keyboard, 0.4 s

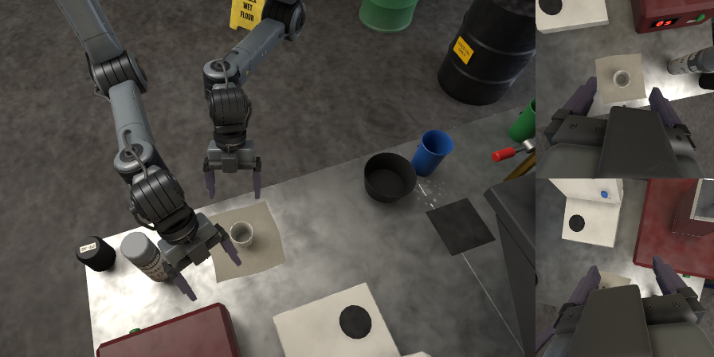R -127 713 190, 32 87 -39, -78 0 -63, 94. L -99 763 395, -1 88 -47, -100 0 2, 94. Base. Camera 1016, -3 87 49, 100 3 0

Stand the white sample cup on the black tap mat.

R> a1 f29 w1 L> a1 f29
